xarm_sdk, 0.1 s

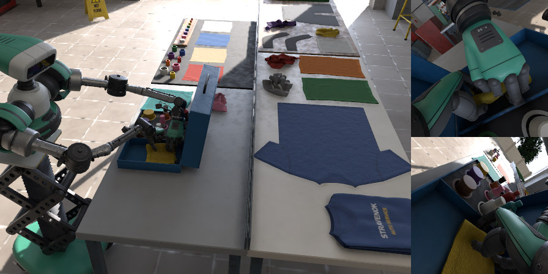R 527 163 842, 16 3 -99, 0 100 3, 24, tips 15 27 124, 24 66 126, 6 66 126, -10 40 64, -21 39 56. L 599 161 844, -11 -2 -99, 0 100 -2, 23, tips 15 -27 124, 24 -63 126, 6 -67 125, -10 -40 64, -21 -39 58. Base. Camera 954 -1339 2002, -10 81 -58, 99 12 0
right.set_servo_cartesian([527.3, 162.8, 842.1, 178.5, 9.5, 179.9])
right.set_gripper_position(211)
right.move_thumb(15.2, 27.2, 124.1)
right.move_index(23.8, 65.6, 126.2)
right.move_middle(6.3, 66.4, 125.5)
right.move_ring(-9.9, 40.0, 64.3)
right.move_little(-21.4, 39.4, 55.9)
left.set_servo_cartesian([599.3, 161.3, 844.1, -178.9, -6.5, -179.9])
left.set_gripper_position(207)
left.move_thumb(14.9, -26.8, 124.0)
left.move_index(24.4, -63.4, 125.8)
left.move_middle(6.0, -66.8, 125.2)
left.move_ring(-9.8, -39.8, 63.9)
left.move_little(-21.0, -39.4, 57.7)
base.move(0.0, 0.0, 0.0)

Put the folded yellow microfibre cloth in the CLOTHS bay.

right.set_servo_cartesian([527.7, 162.8, 844.8, 178.4, 9.5, 179.8])
right.set_gripper_position(275)
right.move_thumb(15.7, 24.4, 124.1)
right.move_index(23.7, 69.5, 124.6)
right.move_middle(6.4, 69.6, 124.8)
right.move_ring(-10.0, 40.1, 65.0)
right.move_little(-21.4, 39.6, 57.2)
left.set_servo_cartesian([599.4, 160.9, 847.1, -178.8, -6.5, -179.9])
left.set_gripper_position(279)
left.move_thumb(15.2, -24.1, 124.4)
left.move_index(23.3, -70.3, 124.7)
left.move_middle(7.0, -69.1, 125.2)
left.move_ring(-9.9, -40.3, 65.3)
left.move_little(-20.6, -39.5, 59.4)
